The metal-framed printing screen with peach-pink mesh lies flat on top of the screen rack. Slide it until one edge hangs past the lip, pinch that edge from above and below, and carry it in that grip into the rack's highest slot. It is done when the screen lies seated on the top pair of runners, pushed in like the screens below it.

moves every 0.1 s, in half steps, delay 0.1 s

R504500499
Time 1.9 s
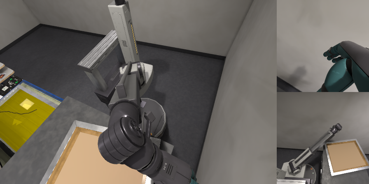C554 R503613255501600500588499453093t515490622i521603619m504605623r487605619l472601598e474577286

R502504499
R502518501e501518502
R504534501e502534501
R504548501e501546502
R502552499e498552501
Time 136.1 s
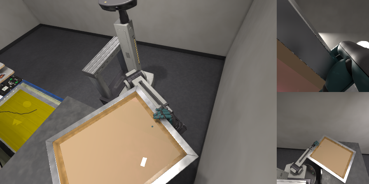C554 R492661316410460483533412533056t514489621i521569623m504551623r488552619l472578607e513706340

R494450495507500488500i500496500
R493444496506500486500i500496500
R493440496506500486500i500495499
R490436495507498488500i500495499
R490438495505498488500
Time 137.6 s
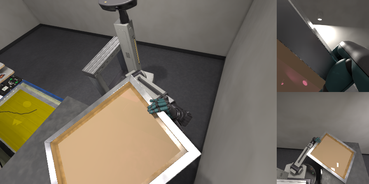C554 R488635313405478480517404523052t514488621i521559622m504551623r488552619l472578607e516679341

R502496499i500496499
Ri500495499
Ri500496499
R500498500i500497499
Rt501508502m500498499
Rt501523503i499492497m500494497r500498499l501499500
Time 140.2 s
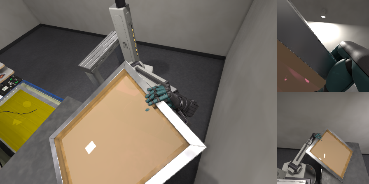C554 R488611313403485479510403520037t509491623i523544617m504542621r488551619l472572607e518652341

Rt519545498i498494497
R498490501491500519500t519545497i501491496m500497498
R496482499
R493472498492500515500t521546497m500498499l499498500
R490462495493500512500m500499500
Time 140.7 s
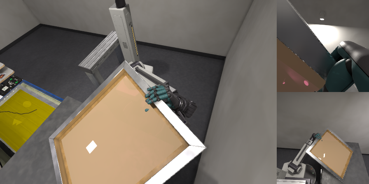C554 R487610313404482479514403521040t509490622i518547618m505542620r488551619l472572607e517652341

R488452493493500510500
R485442492495500510500t522547497l499498500
R480430489498500507500
R475420484497500505500
R475414484499500502500t523548497m500499499r500495498l499498500
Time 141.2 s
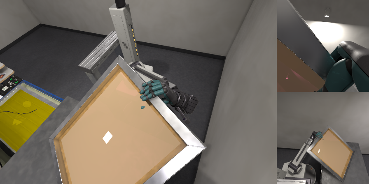C554 R483598310403490479506401516041t511489622i518546618m504542621r488551619l471571607e516639340

R482410488500498500500
R490408495500498500500
R492410494500500500500m501500500l500498500
R488412493499500498500
R485416490499500498500
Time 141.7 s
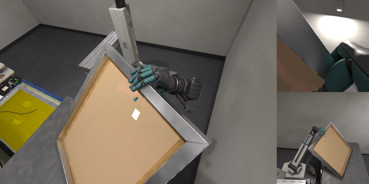C554 R478577307402507479492401506041t513488622i518545617m504543621r487552620l470570607e517614338

R482420488499500498500t519549497m500497498l501499500
R480424487499500498500i501493497m500496497
R478426488499500498500
R475430486499500498500t516549497m500499500r502493497
R477436484499500498500i499494498m500499500
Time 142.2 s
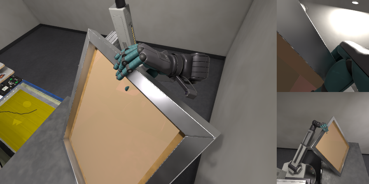C554 R472558303405525481476403495041t516488623i521546618m504543620r487552620l471569607e516588335

R477444484499500498500
R480452487498500501500
R485462490497500503500t514549497l501500500
R487470491495500504500
R491476492493500506500t512549497m501499499r500494497l501496500
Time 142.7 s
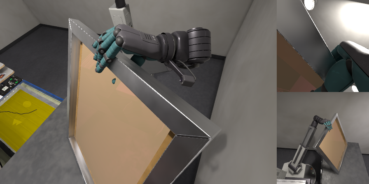C554 R466546299409538483464407488043t517488623i523548619m504544621r488552620l472569607e512570331

R495482497494500508500
Rm500498498
Rt511549497i497492496m500496498r501495498l501498500
hold
R504492501t509549497m501499500
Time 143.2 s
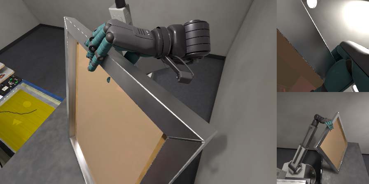C554 R464544298410540484462409486042t518488623i523547619m504543621r487552619l472567608e511566330

R506492500i499496498m501498499r501494497
R510488497
R515484496495500510500t507549497m500495497
R521480492497500511500
R526476490499500511500
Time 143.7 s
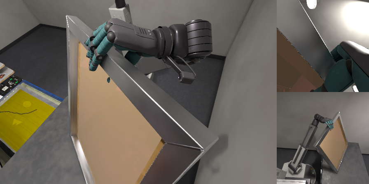C554 R465543297410540484462409486042t518488623i522547618m505544621r487553619l473568608e512565329

R534472488499500513500t506549497i498492497m501497498r501495498l501498500
R541472492499500513500
R550474500500500515500t506550497i497490495m500496497l502498500
R554476505500500515500i497487494m500494497l501499500
R551482512500500515500t506549497i499490495m500495497l501499500
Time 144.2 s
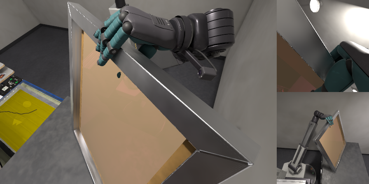C554 R474538295409539486464409480043t516488623i521549619m505543621r488553619l473568608e520560326

R544488516i501495498m501498499r501493497l501500500
R535492519497500511500t504550497m501497498
R528492517t503550497i500496498m500495497l500501500
R519494515496500514500
R512494511t503550497m500493496
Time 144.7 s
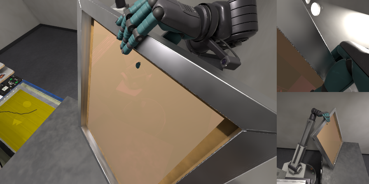C554 R484536298409539487465409477042t517488623i521547618m506544621r488554620l474569608e528558330

R506494507i499495498m499491494
Rt503550497m500492495
R502494501495500510500m500495497
Ri500491497m501496498l499500500
Rt503550497m500494497
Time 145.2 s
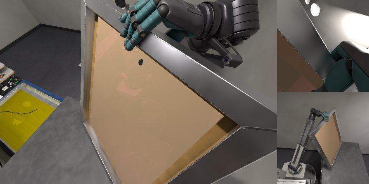C554 R485536300409538487465409477043t516489623i520548619m505544621r488554620l473570608e529559331

Ri500490496m499491494
Ri499490496l500499500
R503492503497500511500t506550497i498495498m500494496l500498500
R504492505t508550497i498500500m500495497r501491496
Ri499499499m500496497
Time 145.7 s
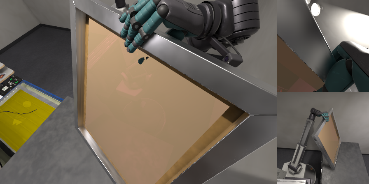C554 R485536300409539487465410476040t512489623i521545618m505543621r488555620l473571608e529558331

R503492503i500495498
Ri500492497m500492495
Ri500494498m499490494l501498500
R507492504m500492495
R511492509t508550497m500495497
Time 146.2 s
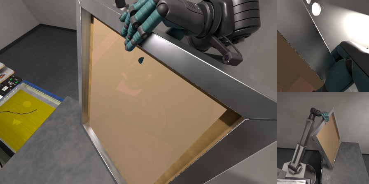C554 R485536300409539488464410476042t513489623i522548619m505543621r488554619l473569608e529558331

R520490517
R523490522
R529490529495500510500t508551497i498495498m500491495r501491496l500499500
R535490534m500490494
R541488540i499494497m500491494
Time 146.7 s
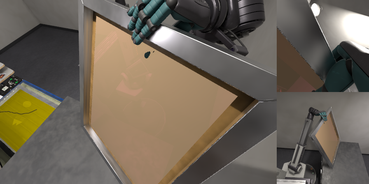C554 R490535304409539487465410476042t514489623i522547619m506543621r488554620l473569608e533558335

R546490543i499493497m500495497
R552492550
R557492554495498512500i499496498m500493495
R560492558i500491496m500489492
R561492561
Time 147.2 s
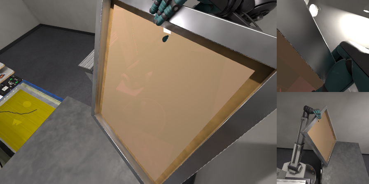C554 R502535317409539487465410475042t514489623i520548619m506543621r488554619l473569608e543557346

R562494563495498510500t508551496i499496498m500493495
R561494566i498500500m501495497
R559494566495498512500
R559494566i500495498m501495497
R558494564493498510500i499489495m501497498
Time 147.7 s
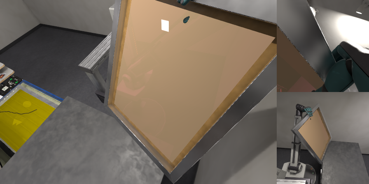C554 R517534334409538484466409474043t515489623i520550619m503545621r488554619l473569608e557557363

R556494565
R555496567495498512500
R552496570495496512500
R539506570495496510500t507552496m502495497
R524522568495496510500
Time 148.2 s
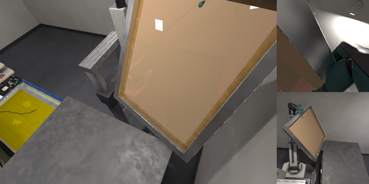C554 R532535353409538482467409473042t515489623i519545617m503545621r488554619l473569608e568557380

R503542555495498512500m501492495r501491495
R483558542t502547498i501490495m499493496r500495498
R463564531493500512500
R451560526
R443554527495502512500
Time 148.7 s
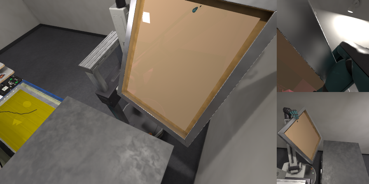C554 R531548367410537479469409473040t511489622i520543616m505544621r488556620l473570608e566570394

R442550529
R444546529
R445542526493502510500
R448538521493504510500
R453534516495504510500
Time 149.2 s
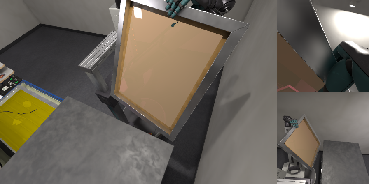C554 R515562375409536480470409473039t509489622i520541616m505544621r488557620l473571608e550586401

R458526512495504510500
R461522509495504512500
R469516507495504512500
R474512505
R482506503493502510500
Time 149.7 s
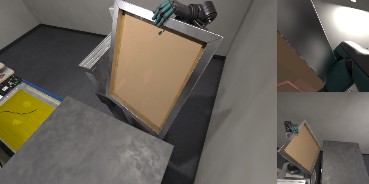C554 R503571379408536483469408474039t508489622i520541616m505544621r487557620l473571608e539595403

R486504502
R494498500495502510500
hold
hold
hold
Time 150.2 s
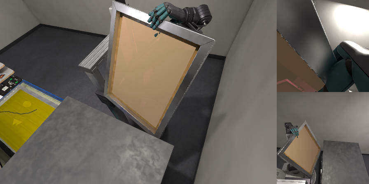C554 R499573380408536484469408475039t508489622i520541616m505544621r487557620l473571608e535597403

hold
hold
R503496497
R502496493
hold
Rl499499500
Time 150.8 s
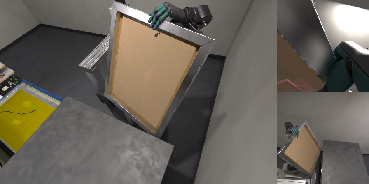C554 R499573380408536484469408475039t508489622i520541616m505544621r487557620l473571608e536597403

hold
hold
R498496499l500497500
R492496500
R486496502
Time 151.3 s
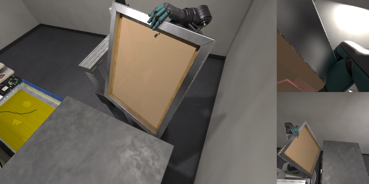C554 R498573379408536484469408475039t508489622i520541616m505544621r487557621l473571608e535597403

R482496501493502512500
R477498498491504513500
R471500494491504513500
R468502489491504513500
R466506483492506515500
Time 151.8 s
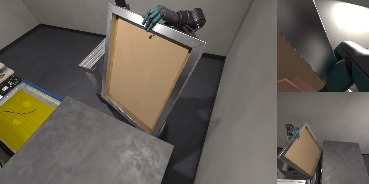C554 R491574379407535486469408477039t508489622i520541616m505545621r487558621l473571608e530599402

R470510475492506515500
R475514470
R483516471493502512500
R493518477493502512500
R499518484
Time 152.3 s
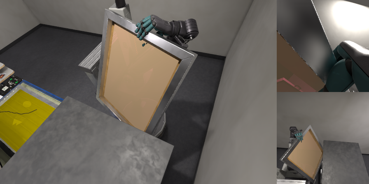C554 R484579373406532489470407480039t507489622i520541616m505544621r487558621l473571608e523605396

R503516489493500512500t511546499
R502512493
R503508495
hold
Rt512546498i500495497
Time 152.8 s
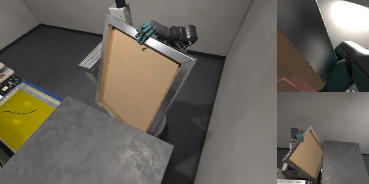C554 R484583372406531489471406481038t507490622i520540615m505545621r487558621l473571608e522610394

hold
hold
R510508497491502511500
R518516503489502513500
R523522506488502516500t513545498i500495498m501491495r501489496l501496500
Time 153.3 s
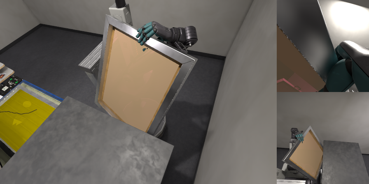C554 R485585373405529488473405483038t506490622i520541615m505545621r487559621l472572608e522612394

R523522506488502516500
R524516510487500518500t515545498i500493496m501492495
R524506512485500519500i500490495l501497500
R517500510
R508494506t517547499i500494497m501493496
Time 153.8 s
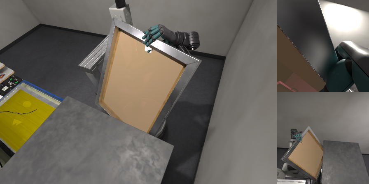C554 R490589376404524487478403489039t505489622i520541616m504544621r487558621l473571608e526619397

hold
hold
R503496497492500515500t518547499i500491495r501491497l500498500
hold
R501498498492500515500t519548499
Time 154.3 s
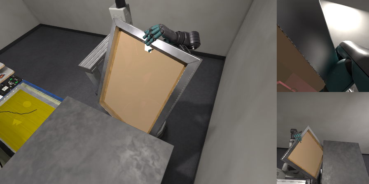C554 R491589377404523487478403489039t506489622i520541616m505544621r487558621l473571608e527619398

R502508499i500495497r502490496e498512501
R502518499e498522501
R501518496t520548498l500497500e498524501
Re497518497
hold
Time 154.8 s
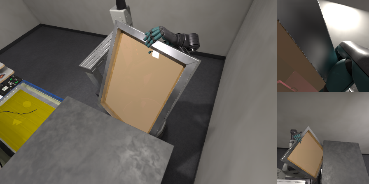C554 R491592378404523487478403490039t506489622i520542616m505544621r488558620l472571608e527622398

Rt520547498i500493497r500492497
R500500492
hold
R503498495t521547498i500491495
R506492505489498513500
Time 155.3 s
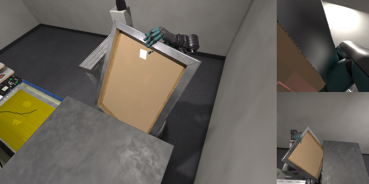C554 R491592378403522487480403489039t507490622i520542617m505544621r487558620l473571608e526623398

R507488510
R505488509
R505490503t522548498i500494497
hold
hold
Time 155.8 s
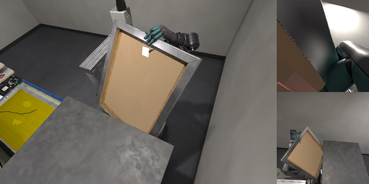C554 R492591380403522486480403490039t507489622i520542616m505544621r487558620l473571608e527623400

R501498498t523548498i500490495
R501508498e498512501
R501520498489498513500e500522500
R501528496e499532498
R500526492t524548497r501493497e499530498
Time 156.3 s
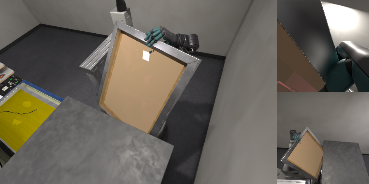C554 R492594381403522486479403491039t507489622i520542616m505544621r487557620l472570608e527625400

R500514485e496522495
Re496512495
Rt509546498i500493496r501495498l500497500
hold
hold
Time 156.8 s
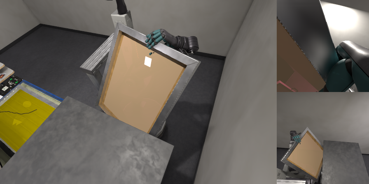C554 R492597380403521485480402491037t505491622i520541616m505544621r488557619l472570608e527628400

R499492498491500513500
R499484504489498513500t514544499i500496498l502496500
R499478511490498515500
R501476512490496515500t517545499l500496500
R502482508t518546499i500494497l499498500
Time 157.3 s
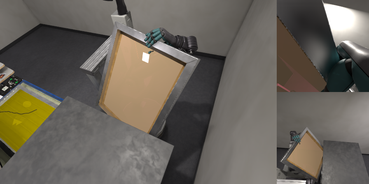C554 R491594382403518484482402495038t501490621i520542616m505543621r488558620l473571608e526628401

Rt521546499
hold
Rt523546499r500492497l499496500
R501498498
R501506498t525547499i500493496l498495500e500510500
R501522498e500524500
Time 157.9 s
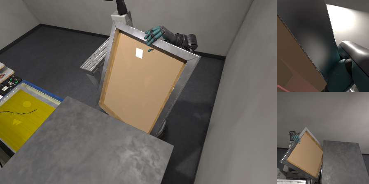C554 R492593382403518483482402494038t501490621i520542616m505543621r488559620l472572608e526627402

R501536496t526547499e498540499
R500540492e497544497
R500530494t524547498i500495498r500495498l500495500e498536501
R502518493e499520502
Rt524547498i500491496
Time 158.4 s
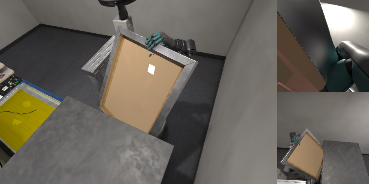C554 R492602384403518483483402495039t505490622i520544617m505543621r487556619l471569608e526635402

Ri500487493r500497499l501497500
R499500488
Ri500490495
Rt524547497i500495497
R500490494493498512500
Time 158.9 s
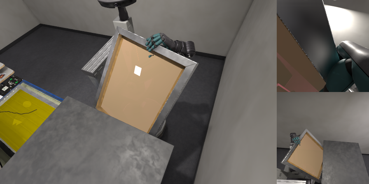C554 R492602383403516483485401495037t505490622i520541616m505543621r487556619l472570608e526637402

R501480498492496515500
R501474502492494515500
R502470506490492515500
R503476503490494515500t526548498r501494498l500497500
hold
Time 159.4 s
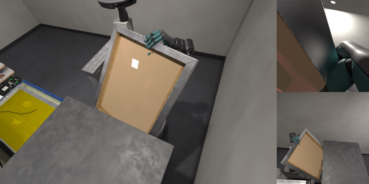C554 R491597383403513479488401494039t504489622i520542616m505544621r487559620l472570608e525635404

hold
R504496499i500494497l499498500
hold
R503504497t528549497
R501518498e500520500
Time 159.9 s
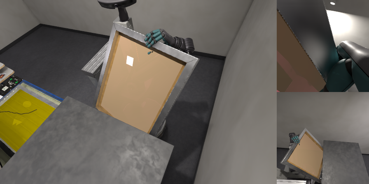C554 R492597384403512479489401494039t505489622i520542616m505544621r488559620l472570608e525635405

R501534496e498534501
R502544491e498546499
R500544485i500492496l501497500e497546497
R497530484t527547497i500490495m501492495l501497500e495532497
hold
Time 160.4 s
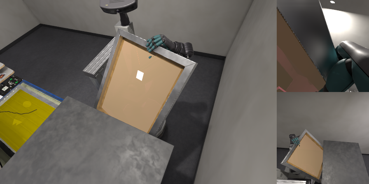C554 R492606385403513479488401495039t507490622i520545617m505544621r488556619l471569608e525643405

Rt509545498i500490495m501493496l501497500
hold
hold
Rt514545498i500493496l501499500
R498498494493498512500
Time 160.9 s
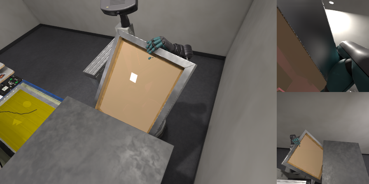C554 R492607384403511478490401496037t502491622i520542616m504543621r488555619l472569608e525645405

R497488497493498512500t517545499i500494497l501500500
R494480500492496515500
R495474504490496515500
R498478507490496515500t519546499m501495497l499500500
Rt522546499r500495498
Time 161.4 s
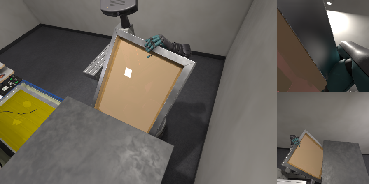C554 R490604385403509476492400499038t501490621i520543617m504543621r488557620l473571608e523644406

hold
R501496498t524546499i500494497l499498500
Rt525546499
R501498498
R501510498t527547499l499497500e499512502
R501528496e498528501
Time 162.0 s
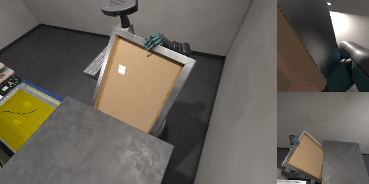C554 R490603386403508476492400498038t501490621i520543617m505543621r488557620l472571608e523644407

R500540494t528547498r501493497l499496500e498542501
R501542489e498544499
R500530494i500492496r500497499l500496500e497534503
R500516492e496520501
hold
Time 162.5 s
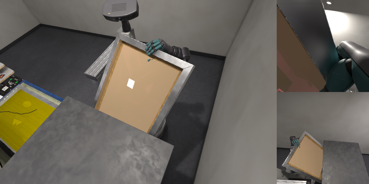C554 R491612387403508477492400499038t505491622i520544617m505543621r488555619l470569608e523652407

Rt526547497l501496500
hold
hold
Rl501494500
R500508492e502500499
